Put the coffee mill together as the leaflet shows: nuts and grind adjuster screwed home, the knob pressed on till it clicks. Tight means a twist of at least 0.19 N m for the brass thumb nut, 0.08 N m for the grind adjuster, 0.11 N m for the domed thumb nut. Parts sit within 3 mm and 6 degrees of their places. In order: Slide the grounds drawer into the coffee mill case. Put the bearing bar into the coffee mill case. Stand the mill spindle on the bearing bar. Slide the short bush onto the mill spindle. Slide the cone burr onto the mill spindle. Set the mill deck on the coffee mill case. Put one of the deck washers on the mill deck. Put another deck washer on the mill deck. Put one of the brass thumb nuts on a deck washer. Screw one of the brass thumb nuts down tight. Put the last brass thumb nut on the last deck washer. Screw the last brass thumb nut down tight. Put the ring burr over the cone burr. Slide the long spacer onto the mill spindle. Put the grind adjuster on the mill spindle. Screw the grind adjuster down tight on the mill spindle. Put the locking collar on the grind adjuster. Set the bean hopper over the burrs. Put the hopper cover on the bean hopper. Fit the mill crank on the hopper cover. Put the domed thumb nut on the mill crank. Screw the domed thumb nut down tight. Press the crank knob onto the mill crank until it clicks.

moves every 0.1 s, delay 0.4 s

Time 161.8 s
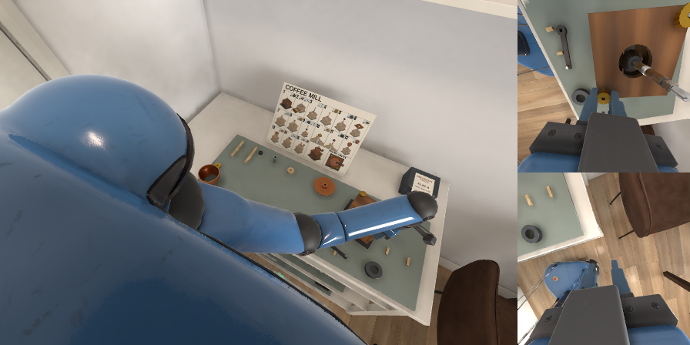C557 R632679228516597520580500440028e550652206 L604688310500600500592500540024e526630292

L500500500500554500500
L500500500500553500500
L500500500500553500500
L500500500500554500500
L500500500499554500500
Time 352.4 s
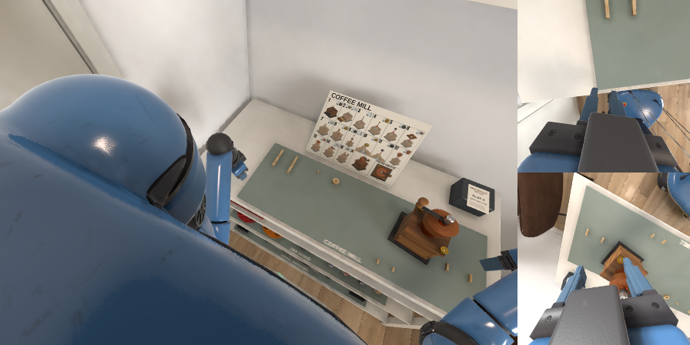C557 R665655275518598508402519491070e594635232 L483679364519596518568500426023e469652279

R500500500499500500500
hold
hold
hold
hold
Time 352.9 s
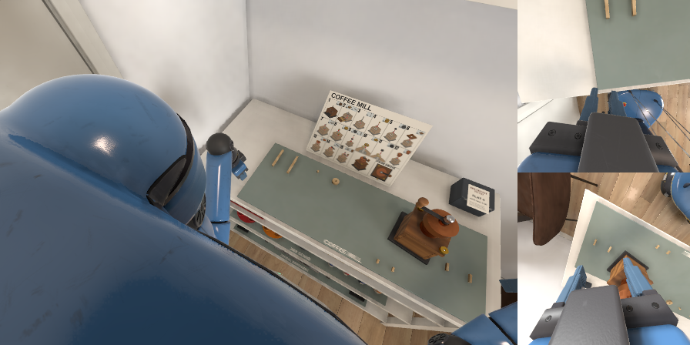C557 R668655267519598508402519491070e595635230 L483679364519596518568500426023e469652279

hold
hold
hold
hold
hold
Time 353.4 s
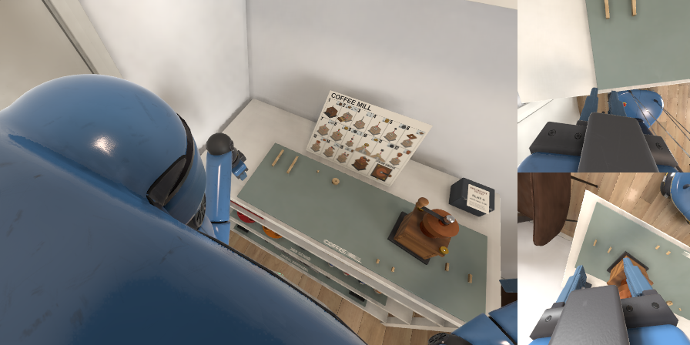C557 R668655268518598507402519491070e595635230 L483679364519596518568500426023e469652279

hold
hold
hold
hold
hold
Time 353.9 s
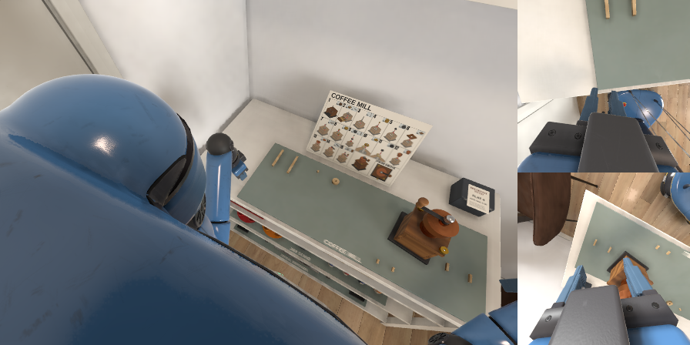C557 R668655268518598507402519491070e595635230 L483679364519596518568500426023e469652279

done
